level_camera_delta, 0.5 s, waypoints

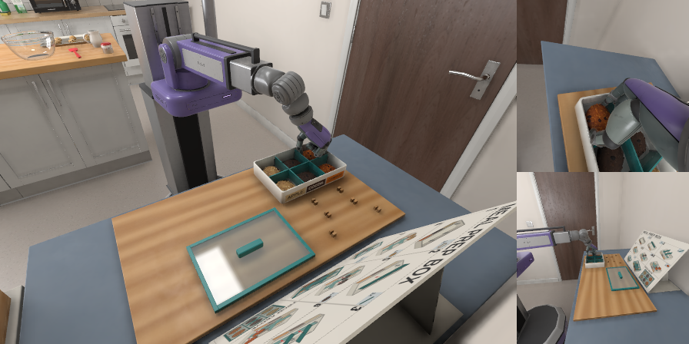R 164 470 670, -11 99 13, 95 14 -26, 27, tips 14 14 122, 15 80 123, 7 33 76, -8 29 69, -17 31 61. Base. Camera 511, 0 63 78, 100 0 0

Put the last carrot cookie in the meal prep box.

R500454501500500500506t502494500i500501500m500500501r499500500l501500501 B500500500
